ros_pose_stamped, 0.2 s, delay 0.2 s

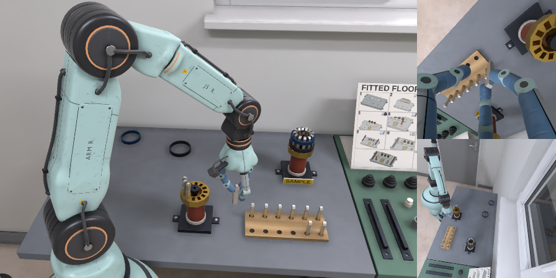R 219 -325 1053, 0 -3 -100, 94 33 -1, 25, tips 0 -34 147, 13 5 149, -13 5 149. Base. Camera -472 -295 1755, 78 5 -62, 6 -100 -1
pose: {position: {x: 0.2187, y: -0.3255, z: 1.0526}, orientation: {x: 0.580, y: 0.815, z: -0.010, w: 0.007}}
gripper: {position: 0.0248}
thumb: {thumb_x: 0.0000, thumb_y: -0.0337, thumb_z: 0.1468}
index: {index_x: 0.0128, index_y: 0.0053, index_z: 0.1486}
middle: {middle_x: -0.0126, middle_y: 0.0054, middle_z: 0.1490}
base: {forward: 0.0000, left: 0.0000, turn_left: 0.000}

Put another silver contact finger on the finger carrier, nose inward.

pose: {position: {x: 0.2210, y: -0.2561, z: 1.0844}, orientation: {x: 0.196, y: 0.981, z: -0.014, w: 0.001}}
gripper: {position: 0.0098}
thumb: {thumb_x: 0.0000, thumb_y: -0.0338, thumb_z: 0.1468}
index: {index_x: 0.0049, index_y: 0.0044, index_z: 0.1456}
middle: {middle_x: -0.0047, middle_y: 0.0048, middle_z: 0.1463}
base: {forward: -0.0001, left: 0.0000, turn_left: 0.000}
